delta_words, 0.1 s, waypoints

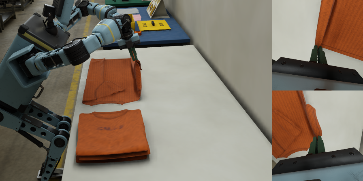R -27 594 1717, 28 96 2, 96 -28 4, 4. L -60 707 2230, 28 96 0, -96 28 -4, 4. Base. Camera 1584, -1 41 91, 100 3 0

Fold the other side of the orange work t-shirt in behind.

R right 38 up 1 near 19 tipleft 1 open 3 L right 39 near 19 tipaway 0 close 4 B463519501
